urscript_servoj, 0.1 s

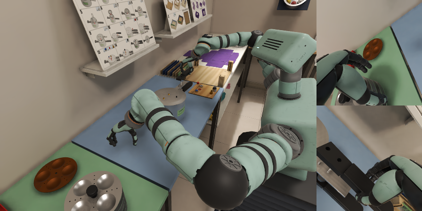R joints 124 83 -103 102 -115 69 -147, 598 -294 201, 0 0 -100, 100 -7 0, 30, tips 13 16 105, 17 59 105, 3 60 105. L joints 131 97 -107 110 -126 85 -139, 542 384 218, 0 1 -100, -91 -41 0, 59, tips 12 -4 104, 18 -75 105, 3 -76 105. Torso joints 165. Base. Camera 180 709 685, 45 -70 -56, -86 -51 -5
servoj([2.1680, 1.4498, -1.7919, 1.7728, -2.0000, 1.2112, -2.5640]) # right
rq_move(159) # right
set_thumb([0.013, 0.016, 0.105]) # right
set_index([0.017, 0.059, 0.105]) # right
set_middle([0.003, 0.060, 0.105]) # right
servoj([2.2831, 1.6929, -1.8657, 1.9184, -2.1960, 1.4768, -2.4325]) # left
rq_move(68) # left
set_thumb([0.012, -0.004, 0.104]) # left
set_index([0.018, -0.075, 0.105]) # left
set_middle([0.003, -0.076, 0.105]) # left
set_torso([0.165])
set_base([0.000, 0.000, 0.0000])

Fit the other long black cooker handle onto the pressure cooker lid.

servoj([2.1422, 1.4465, -1.7943, 1.7796, -2.0124, 1.1915, -2.5312]) # right
rq_move(205) # right
set_thumb([0.014, 0.028, 0.103]) # right
set_index([0.017, 0.053, 0.104]) # right
set_middle([0.003, 0.056, 0.104]) # right
rq_move(67) # left
set_thumb([0.012, -0.003, 0.104]) # left
set_index([0.018, -0.076, 0.105]) # left
set_base([0.000, 0.000, -0.0001])
